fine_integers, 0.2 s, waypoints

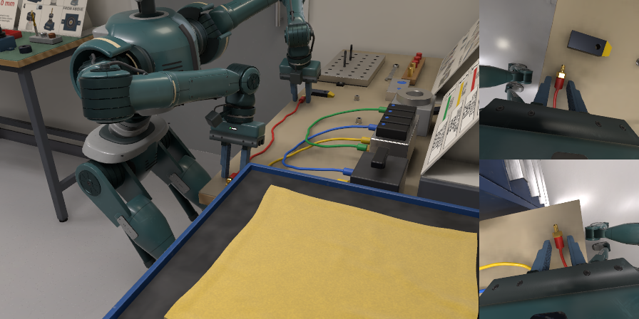R 377 -226 17, -1 -25 -97, -100 -3 1, 32. L 364 257 17, 0 26 -97, 100 3 0, 31. Base. Camera 798 -1014 547, -40 78 -48, 90 44 -4
37675,-22551,1716,21126,-20481,2556,3150,36373,25702,1735,-20499,-21146,-2714,3055,0,0,0

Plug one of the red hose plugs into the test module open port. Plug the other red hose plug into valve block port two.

37658,-22559,1277,21141,-20498,2557,3150,36359,25722,1312,-20527,-21154,-2726,3055,4,-1,-1
